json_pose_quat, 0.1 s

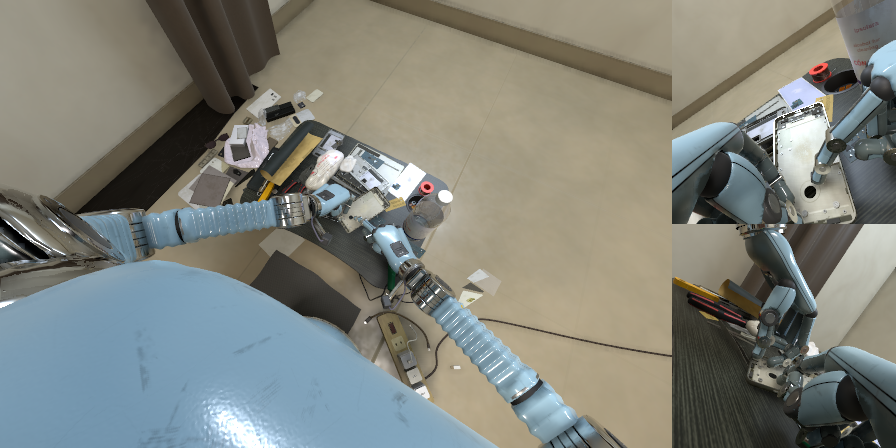R 503 43 273, 4 23 -97, 60 77 21, 0, tips 34 119 86, 32 167 127, 6 63 69, -9 58 62, -21 58 56. L 526 156 296, -13 -12 -98, -98 14 11, 0, tips 18 -75 126, 17 -104 127, 7 -68 81, -9 -63 72, -20 -60 62. Camera 276 29 925, 31 19 -93, 52 -86 0
{"right": {"position": [0.503, 0.043, 0.273], "rotation": [0.020, -0.319, -0.940, -0.118], "gripper": 0.000, "thumb": [0.034, 0.119, 0.086], "index": [0.032, 0.167, 0.127], "middle": [0.006, 0.063, 0.069], "ring": [-0.009, 0.058, 0.062], "little": [-0.021, 0.058, 0.056]}, "left": {"position": [0.526, 0.156, 0.296], "rotation": [0.089, 0.655, -0.750, 0.002], "gripper": 0.000, "thumb": [0.018, -0.075, 0.126], "index": [0.017, -0.104, 0.127], "middle": [0.007, -0.068, 0.081], "ring": [-0.009, -0.063, 0.072], "little": [-0.020, -0.060, 0.062]}}

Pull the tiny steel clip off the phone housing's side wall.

{"right": {"position": [0.502, 0.038, 0.259], "rotation": [0.025, -0.323, -0.942, -0.084], "index": [0.029, 0.148, 0.136], "ring": [-0.010, 0.058, 0.063], "little": [-0.020, 0.058, 0.056]}, "left": {"position": [0.524, 0.158, 0.295], "rotation": [0.090, 0.655, -0.750, 0.001], "thumb": [0.016, -0.074, 0.127], "index": [0.016, -0.103, 0.127], "middle": [0.007, -0.069, 0.081], "ring": [-0.009, -0.063, 0.071]}}
